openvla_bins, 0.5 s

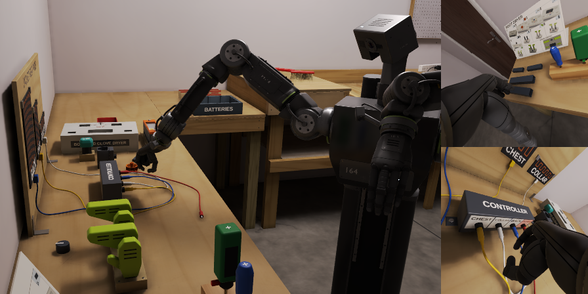R -247 83 1484, -4 95 32, -84 -20 50, 7, tips 15 25 91, 15 53 91, 5 37 62, -8 34 55, -18 33 50. L 287 91 812, -3 95 31, 45 -26 85, 81, tips 13 10 103, 18 -89 104, 3 -90 105, -11 -90 102, -24 -88 86. Base. Camera 628, 3 -95 -31

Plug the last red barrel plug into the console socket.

156 139 86 131 60 106 22 128 128 128 128 128 128 128 128 128 128 128 128 128 128 128 128 128 128 128 128 128 255 128 128 128 128 128 128 128 128 128 128 128 128 128 128 128 128 128 128
